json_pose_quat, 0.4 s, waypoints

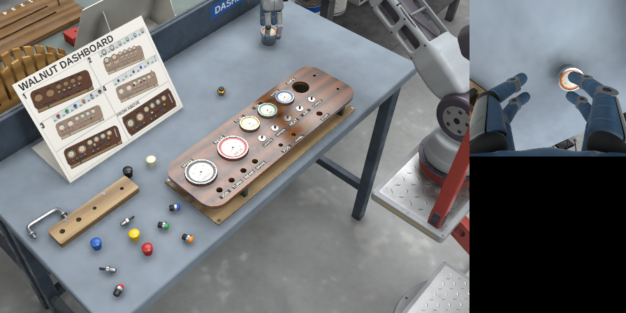R 992 -102 91, -1 0 -100, 77 -63 -1, 65, tips 18 -40 147, 18 41 147, -18 40 147, -18 -40 147. Base. Camera 1 1103 1184, 46 -48 -74, -72 -69 0
{"arm": {"position": [0.992, -0.102, 0.091], "rotation": [0.002, -0.904, -0.428, 0.004], "gripper": 0.065, "thumb": [0.018, -0.040, 0.147], "index": [0.018, 0.041, 0.147], "middle": [-0.018, 0.040, 0.147], "ring": [-0.018, -0.040, 0.147]}, "base": [0.000, 0.000, 0.000]}

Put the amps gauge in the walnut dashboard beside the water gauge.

{"arm": {"position": [1.031, -0.136, 0.076], "rotation": [-0.003, -0.905, -0.425, 0.004], "index": [0.018, 0.041, 0.146], "middle": [-0.018, 0.040, 0.146], "ring": [-0.018, -0.040, 0.146]}}
